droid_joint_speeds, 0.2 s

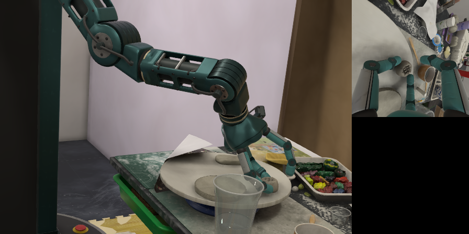R joints -34 38 53 33 -88 25, 526 404 93, 42 49 -77, 91 -16 39, 50, tips 0 -32 152, 29 17 152, -29 17 152. Torso joints 499. Camera 1341 -281 515, -84 46 -28, 45 89 9

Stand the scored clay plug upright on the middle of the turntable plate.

[0.01, -0.01, 0.02, 0.00, -0.01, 0.00, 0.72, 0.000, 0.017, 0.000, -0.012, -0.007, 0.000, 0.016, -0.009, 0.000, 0.000]
